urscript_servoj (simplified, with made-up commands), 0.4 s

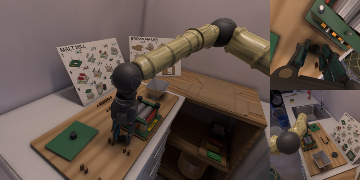R joints 109 28 69 103 -75 -75 -39, 713 -10 955, 0 0 -100, -95 -32 0, 36. Torso joints 610. Base. Camera 519 312 1363, 40 -77 -50, -86 -50 9
servoj([1.9076, 0.4911, 1.1998, 1.8047, -1.3174, -1.3062, -0.6755])
rq_move(173)
set_torso([0.610])
set_base([0.000, 0.000, 0.0000])

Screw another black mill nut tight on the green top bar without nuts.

servoj([1.9035, 0.4904, 1.1925, 1.8068, -1.3239, -1.2967, -0.6730])
set_base([0.000, 0.000, 0.0003])
